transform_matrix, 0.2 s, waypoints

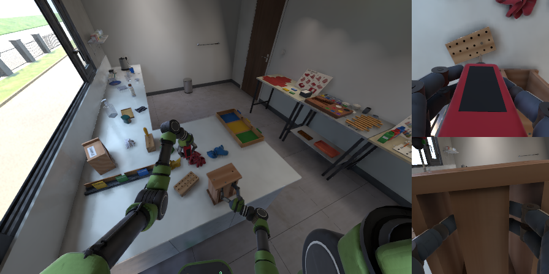R 512 -182 1003, 95 32 0, 32 -95 0, 53, tips 0 -33 144, 12 37 146, -12 37 147. L 679 49 1162, -1 2 -100, 27 -96 -2, 35, tips 0 27 144, 12 -26 146, -12 -24 146. Base. Head -6 43. Camera 117 -9 1826, 72 -7 -69, -10 -99 0
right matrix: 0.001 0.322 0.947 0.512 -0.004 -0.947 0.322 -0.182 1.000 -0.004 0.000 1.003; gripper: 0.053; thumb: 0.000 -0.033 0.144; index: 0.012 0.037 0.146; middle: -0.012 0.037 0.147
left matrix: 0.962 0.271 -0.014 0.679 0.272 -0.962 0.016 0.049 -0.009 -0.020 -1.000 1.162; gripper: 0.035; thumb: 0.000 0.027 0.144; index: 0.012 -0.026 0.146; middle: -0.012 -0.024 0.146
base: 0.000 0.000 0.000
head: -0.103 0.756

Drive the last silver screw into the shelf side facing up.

right matrix: 0.001 0.325 0.946 0.512 -0.005 -0.946 0.325 -0.182 1.000 -0.005 0.001 1.003; gripper: 0.038; thumb: 0.000 0.004 0.129; index: 0.012 0.004 0.137; middle: -0.012 0.005 0.138
left matrix: 0.962 0.272 -0.010 0.679 0.272 -0.962 0.018 0.050 -0.004 -0.019 -1.000 1.094; gripper: 0.020; thumb: 0.000 -0.009 0.127; index: 0.012 0.003 0.135; middle: -0.012 0.004 0.135
